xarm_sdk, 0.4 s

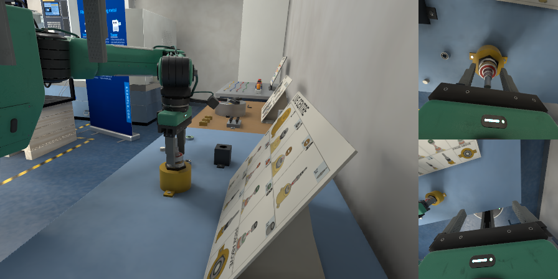R 447 -101 341, 0 -1 -100, 0 -100 1, 110. L 429 259 91, -1 1 -100, 0 -100 -1, 58. Base. Camera 665 -331 345, -23 92 -32, 97 26 4
right.set_servo_cartesian([446.8, -100.7, 340.5, 179.6, -0.2, -0.1])
right.set_gripper_position(850)
left.set_servo_cartesian([428.7, 259.0, 90.5, -179.2, 0.5, 0.0])
left.set_gripper_position(446)
base.move(0.0, 0.0, 0.0)

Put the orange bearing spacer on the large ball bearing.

right.set_servo_cartesian([446.4, -100.6, 340.7, 179.6, -0.2, 0.0])
left.set_servo_cartesian([429.2, 259.4, 135.7, -179.2, 0.4, 0.0])
